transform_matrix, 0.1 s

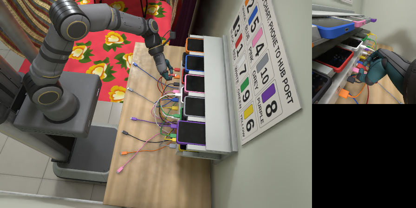R 506 175 147, 59 -4 -81, -5 -100 1, 3, tips 16 27 91, 15 48 92, 5 38 53. Base. Camera 459 -325 832, -1 46 -89, 99 10 4
matrix: 0.807 -0.047 0.589 0.506 -0.032 -0.999 -0.036 0.175 0.590 0.010 -0.807 0.147; gripper: 0.003; thumb: 0.016 0.027 0.091; index: 0.015 0.048 0.092; middle: 0.005 0.038 0.053
base: 0.000 0.000 0.000

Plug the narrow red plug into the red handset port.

matrix: 0.806 -0.051 0.590 0.516 -0.035 -0.999 -0.038 0.173 0.591 0.010 -0.806 0.149; gripper: 0.000; thumb: 0.016 0.031 0.089; index: 0.016 0.044 0.090; middle: 0.005 0.038 0.054
